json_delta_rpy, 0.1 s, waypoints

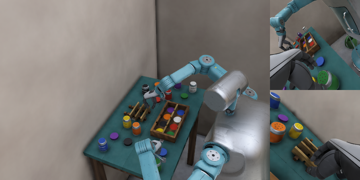R 605 -47 936, -1 1 -100, 98 20 0, 16, tips 15 31 124, 21 62 125, 4 62 125. L 372 265 947, 0 0 -100, -26 97 0, 56, tips 15 -11 124, 21 -83 126, 4 -83 125. Base. Camera -55 914 2004, 49 -61 -62, -82 -57 -8

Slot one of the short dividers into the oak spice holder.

{"right": {"position": {"x": 51.7, "y": 11.9, "z": -5.3}, "rotation": {"roll": 0.3, "pitch": -0.3, "yaw": 2.5}, "thumb": {"thumb_x": 0.0, "thumb_y": -0.7, "thumb_z": -0.3}, "index": {"index_x": 0.0, "index_y": -0.1, "index_z": 0.0}, "middle": {"middle_x": 0.0, "middle_y": 0.1, "middle_z": 0.0}}, "left": {"position": {"x": -0.4, "y": 0.0, "z": 0.5}, "rotation": {"roll": -0.1, "pitch": 0.0, "yaw": 0.0}, "thumb": {"thumb_x": -0.1, "thumb_y": 0.4, "thumb_z": 0.0}, "middle": {"middle_x": -0.1, "middle_y": -0.8, "middle_z": -0.1}}, "base": {"forward": -0.2, "left": 0.1, "turn_left": 0.0}}
